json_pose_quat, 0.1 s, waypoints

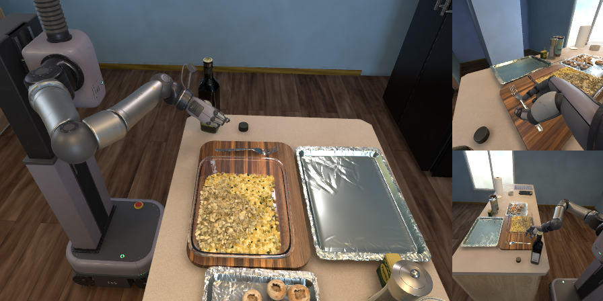R 541 -121 127, 62 46 -64, 58 -81 -2, 10, tips 13 23 104, 13 55 105, 5 37 62, -9 34 55. Camera 592 -900 704, -4 74 -67, 100 6 0
{"arm": {"position": [0.541, -0.121, 0.127], "rotation": [0.138, -0.863, -0.271, -0.404], "gripper": 0.010, "thumb": [0.013, 0.023, 0.104], "index": [0.013, 0.055, 0.105], "middle": [0.005, 0.037, 0.062], "ring": [-0.009, 0.034, 0.055]}}

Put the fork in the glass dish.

{"arm": {"position": [0.559, -0.133, 0.115], "rotation": [0.097, -0.886, -0.207, -0.403], "gripper": 0.013, "thumb": [0.013, 0.021, 0.105], "index": [0.012, 0.057, 0.106], "middle": [0.005, 0.037, 0.063], "ring": [-0.008, 0.034, 0.056]}}
